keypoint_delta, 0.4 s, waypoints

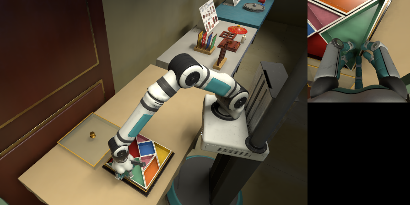R -119 958 499, 4 100 7, -91 6 -41, 29, tips 0 -26 146, 20 -6 146, 12 17 146, -13 17 146, -22 -7 146. Base. Camera 1805, 2 69 73, 100 -2 0

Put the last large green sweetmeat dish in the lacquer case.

R534494656507500483507500514t500504501i501500500m500500500r499501500l501500500 B500500500
